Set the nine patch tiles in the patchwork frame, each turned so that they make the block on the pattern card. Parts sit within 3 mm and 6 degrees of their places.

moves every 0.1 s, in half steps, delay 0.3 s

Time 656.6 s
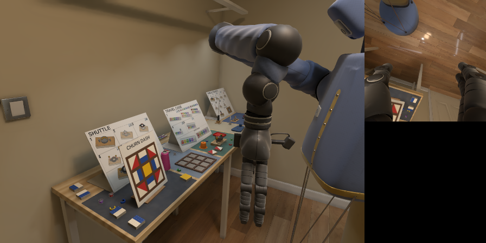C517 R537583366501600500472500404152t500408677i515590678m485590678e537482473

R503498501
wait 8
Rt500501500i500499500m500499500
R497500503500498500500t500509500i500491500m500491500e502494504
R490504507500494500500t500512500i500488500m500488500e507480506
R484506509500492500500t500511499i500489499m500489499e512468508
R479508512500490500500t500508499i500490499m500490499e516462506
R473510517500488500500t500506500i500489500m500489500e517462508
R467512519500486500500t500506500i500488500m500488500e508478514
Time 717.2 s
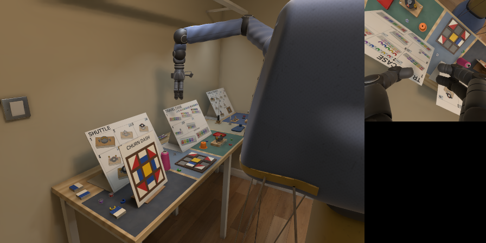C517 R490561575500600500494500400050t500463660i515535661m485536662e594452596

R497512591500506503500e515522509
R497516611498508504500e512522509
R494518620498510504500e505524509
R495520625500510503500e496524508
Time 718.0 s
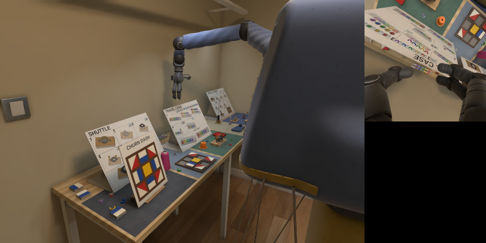C517 R488570621496600496482495402050t500463660i515535661m485536662e596460599

R513540621504506505500e470534508
R521550615504504505500e466540508
R526560606e469548509
R536570599505498504500e472550509
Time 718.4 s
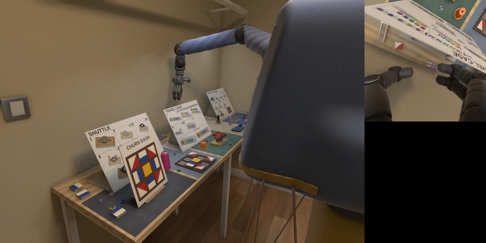C517 R489577646493600495478494403050t500463660i515535661m485536662e591465600

R542578591505496504500
R547586580504494502500
R545594569506494501500
R535602549507498500500
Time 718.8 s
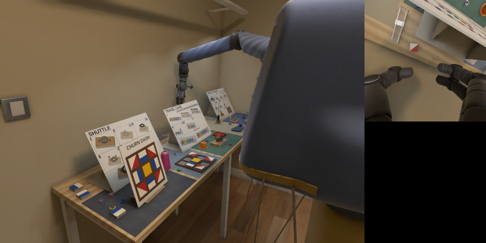C517 R496593669491600495479494402050t500463660i515535661m485536662e585475602

R524606527506502498500
R503596500506508495500e470578503
R486584478508514494500e477582503
R483566465506514495500e483576501
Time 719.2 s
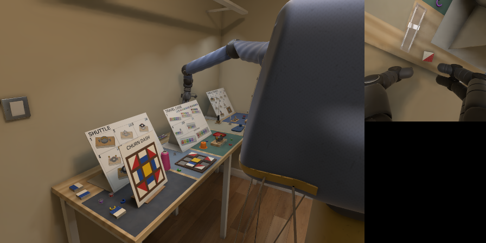C517 R504616681492600497481496402050t500463660i515535661m485536662e580489603

R489548466504512495500e483558498
R495534476502508499500
R497524487502504499500
R499504496
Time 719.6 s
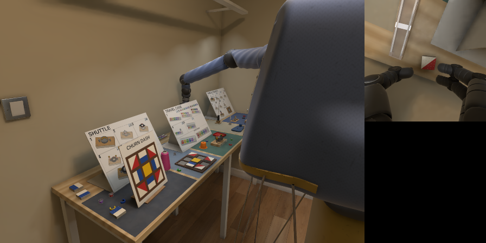C517 R502633675497600502471501404050t500463660i515535661m485536662e578502603

hold
R500496497
hold
hold
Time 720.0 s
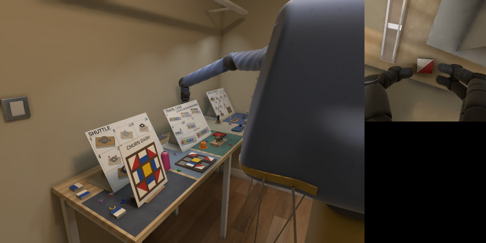C517 R501635675498600502469501405050t500463660i515535661m485536662e578504603

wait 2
R500504497
R502516499500502500500
R502522499
R500524497
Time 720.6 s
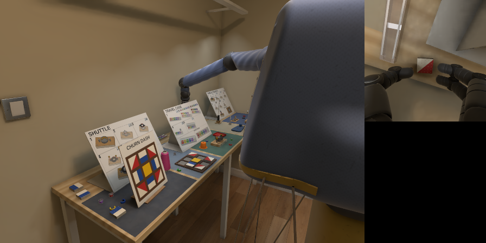C517 R501636675498600502470501405050t500463660i515535661m485536662e577505603

R500522497
R500514497t500505499i500496499m500496499
R502506496i500495499m500495499
R501502494
